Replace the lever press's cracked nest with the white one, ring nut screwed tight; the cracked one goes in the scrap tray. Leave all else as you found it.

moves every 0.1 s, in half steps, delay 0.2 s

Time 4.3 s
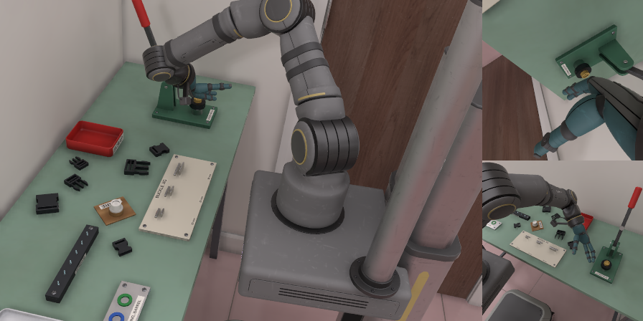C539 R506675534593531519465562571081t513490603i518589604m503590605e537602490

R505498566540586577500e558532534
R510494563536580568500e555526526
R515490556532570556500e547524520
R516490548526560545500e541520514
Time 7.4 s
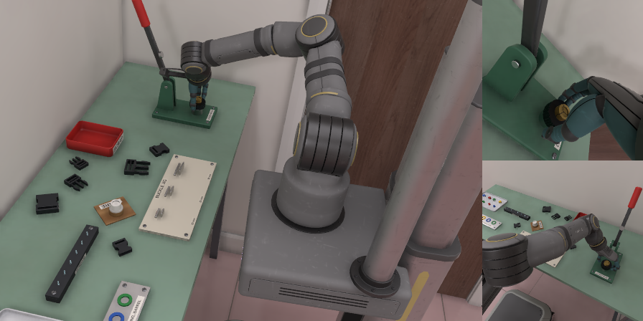C539 R492698555500600500522500597046t513510605i518568606m504568605e555619502

Rt500509498i500493498m500498499
Rt502525493i499483495m500492497
Rt504538484i499472491m500485495
Ri499472491
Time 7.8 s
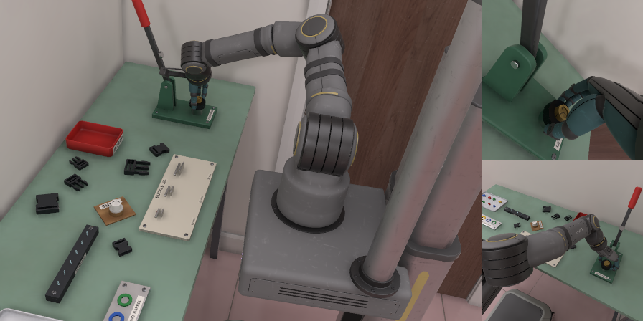C539 R492698556500600500522500597036t513516605i518564605m503565605e555619502

R499498498500498500500t504540482i499469489m501482495
R500498500500494500500t504539482e508504501
R500498500500486500500e516504501
R499498498500470500500
R499498498500456500500t503537485i499472491m500484495
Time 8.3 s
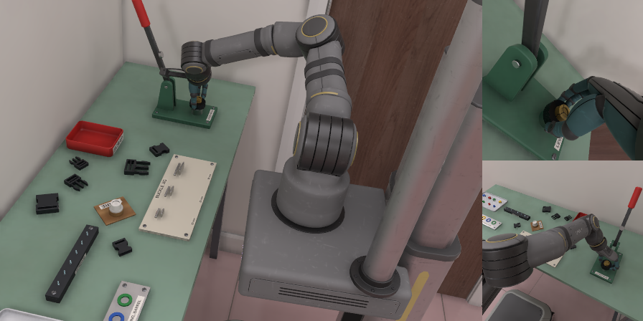C539 R492698556500600500520500598034t514517605i518563605m503564605e556619502

R499498498500444500500t502534486i499475492m500485495
R499498498500442500500t502532488i498477493m501486496
R499498498500456500500t502529490i497479494m501487497
Rt502528491i498480495m501488497
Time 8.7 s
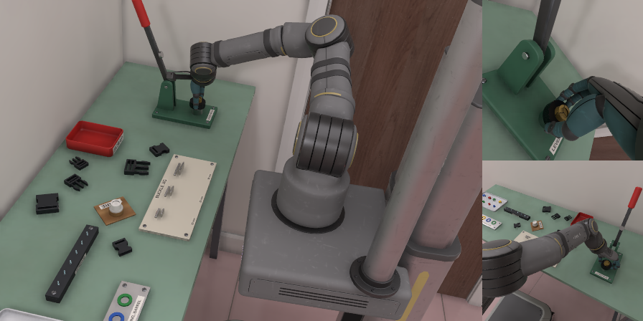C539 R492698556500600500493500600035t513516604i519563605m503564605e562618501

Rt502527492
Ri499481495m501489497
Rt501526492
Rt502531490i499478494m500487496
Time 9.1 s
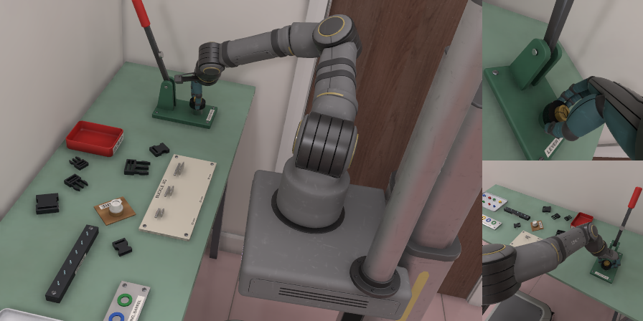C539 R492697556500600500482500598035t513516605i518563605m503564605e564617501

Rt502534487i498476492m500486495
Rt503536486i498474491m500485495
R499498498m501485495
Rt503537485
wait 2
Rt501520495i499486497m500492498
R498498501t500499500i500499500m500499500
Ri500501500m500501500
Rt500499500i500502500m500502500
R498498501t500499500i500502500m500502500
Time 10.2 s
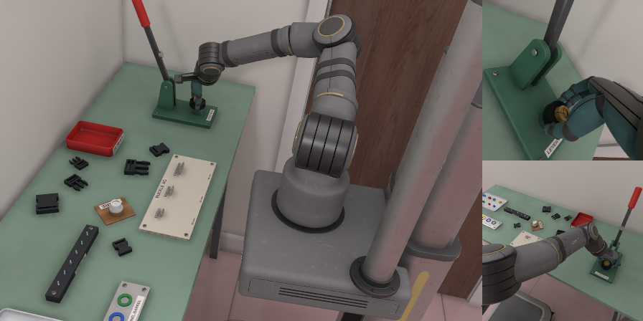C539 R492697556500600500483500598038t513513605i518564606m503564606e564618501

R499498506t500499500i500502500m500503500
R498498514t500492500i500507500m500508500
R502500523t500490500i500508500e501512504
R516500531t500492499i500505500m501504500e510512503
R529498536e518510501
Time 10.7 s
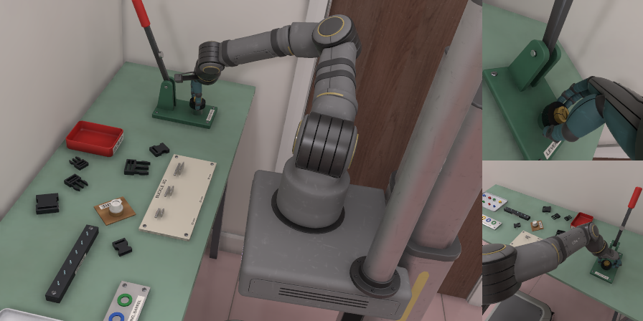C539 R492697557500600500483500598050t513508605i518569606m503571606e563618501

R526498545
R511498554t498504500
R480498553t499507501
R453498540t502508501
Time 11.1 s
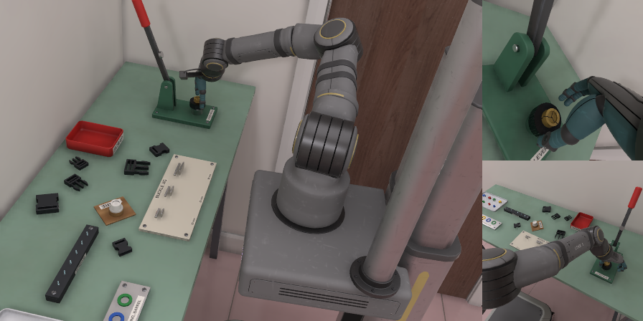C539 R496697562500600499483501598062t512498604i518572606m504573606e565620501

R437498510t507508501
R437498480t511508501
R453500450t516503501e484496499
R479502436t516494501
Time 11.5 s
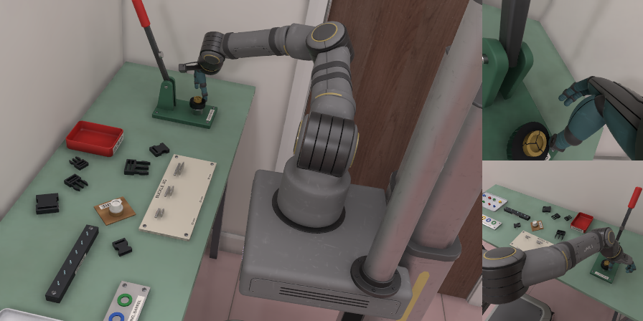C539 R491697569501600500482500598050t501510603i518572606m504573606e558623503

R514504439t511487501
R543502458t504484501
R556500488t499487501
R556498518t498490500
